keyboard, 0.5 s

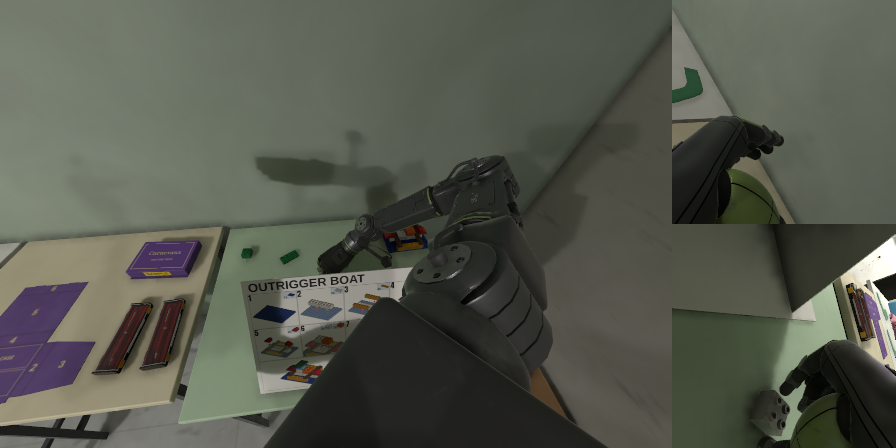R -21 664 411, -26 93 25, -70 0 -71, 28, tips 15 17 124, 15 75 126, 7 44 74, -10 40 66, -21 39 59. L -528 134 151, 23 37 90, 97 -4 -23, 96, tips 15 12 123, 21 -106 124, 4 -106 125, -13 -107 122, -28 -104 102. Base. Head -50 46. Camera 690, 0 72 69, 100 0 0

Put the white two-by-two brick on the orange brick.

R> f6 s1 x13 thumb -1 5 0 index 0 -9 0
